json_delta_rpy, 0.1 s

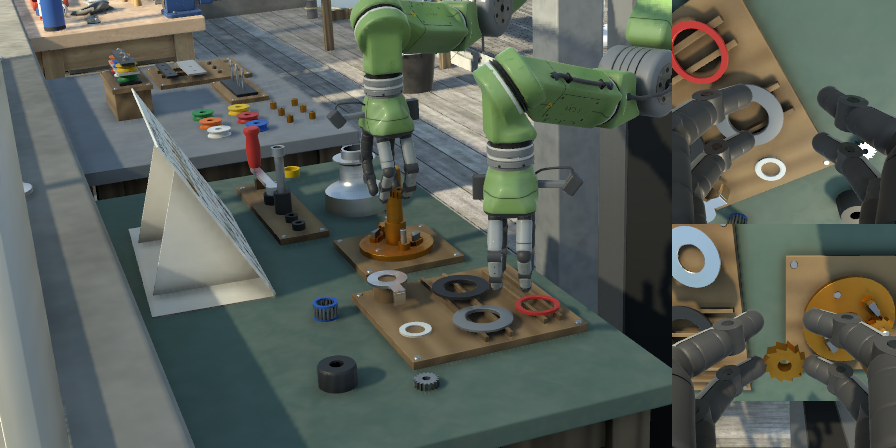R 531 -53 148, 0 0 -100, -32 -95 0, 25, tips 18 -21 146, 18 21 147, -18 21 146, -18 -21 146. L 581 252 110, 0 0 -100, 77 64 0, 42, tips 18 29 147, 18 -29 147, -18 -29 147, -18 29 147. Base. Camera 1563 1200 686, -56 -76 -34, -79 61 -7

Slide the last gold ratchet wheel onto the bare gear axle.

{"right": {"position": {"x": -5.8, "y": -3.8, "z": -6.3}, "rotation": {"roll": 0.0, "pitch": 0.1, "yaw": 11.2}}}
